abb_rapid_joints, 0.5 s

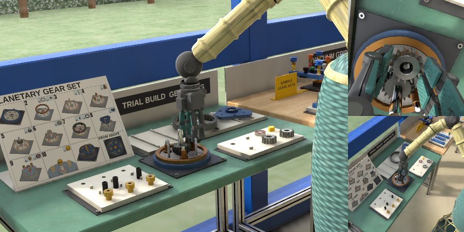R joints 140 26 25 108 -47 -51 -36, 718 -209 86, 0 0 -100, -96 26 0, 48. Torso joints 559. Camera -224 1076 615, 59 -75 -28, -79 -61 -6
MoveAbsJ [140.3,25.6,24.5,107.6,-47.1,-50.5,-35.7], vmax, fine, tool0;
g_MoveTo 47.7;
Set_torso [559.4];

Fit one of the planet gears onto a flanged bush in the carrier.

MoveAbsJ [139.2,24.7,23.7,108.0,-47.9,-48.6,-34.9], vmax, fine, tool0;
g_MoveTo 38.0;
